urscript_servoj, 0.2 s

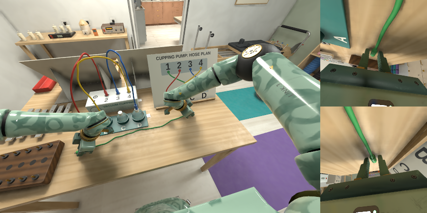R joints 110 19 -137 91 -132 98 -54, 530 -280 17, 9 -64 -77, 99 16 -1, 24. L joints 100 33 -122 105 -148 122 -46, 438 292 17, -9 63 -77, -99 -16 -1, 24. Torso joints 240. Base. Camera 186 -18 511, 65 -15 -75, -22 -97 0
servoj([1.9117, 0.3374, -2.3893, 1.5925, -2.3059, 1.7100, -0.9410]) # right
rq_move(198) # right
servoj([1.7423, 0.5761, -2.1217, 1.8386, -2.5811, 2.1365, -0.8020]) # left
rq_move(200) # left
set_torso([0.240])
set_base([0.000, 0.000, 0.0000])

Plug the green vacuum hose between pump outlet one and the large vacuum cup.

servoj([1.9101, 0.3368, -2.3895, 1.5882, -2.3051, 1.7088, -0.9433]) # right
rq_move(254) # right
servoj([1.7432, 0.5771, -2.1221, 1.8400, -2.5807, 2.1372, -0.8024]) # left
rq_move(255) # left
set_base([0.000, 0.000, 0.0001])
